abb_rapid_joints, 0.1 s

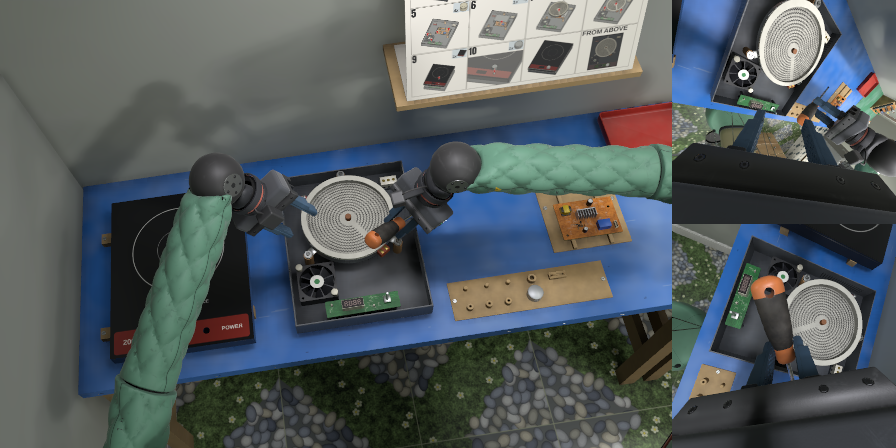R joints 66 30 -79 107 -106 67 -42, 709 90 168, 6 47 -88, 89 37 25, 26. L joints 41 49 -31 108 93 -95 55, 722 274 265, -7 -54 -84, 21 -83 52, 52. Torso joints 768. Base. Camera 105 317 1415, 46 -8 -89, -26 -96 -5
T_ROB_R: MoveAbsJ [66.3,29.9,-78.7,107.2,-105.9,67.0,-42.3], vmax, fine, tool0;
T_ROB_R: g_MoveTo 26.5;
T_ROB_L: MoveAbsJ [41.0,49.2,-31.2,107.9,92.8,-94.6,55.3], vmax, fine, tool0;
T_ROB_L: g_MoveTo 51.9;
Set_torso [767.5];
Set_base [0.0,0.0,0.0];

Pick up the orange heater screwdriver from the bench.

T_ROB_R: MoveAbsJ [64.3,29.3,-76.5,107.8,-107.0,64.2,-33.5], vmax, fine, tool0;
T_ROB_R: g_MoveTo 0.6;
T_ROB_L: MoveAbsJ [40.1,48.0,-29.7,108.6,95.1,-93.1,47.8], vmax, fine, tool0;
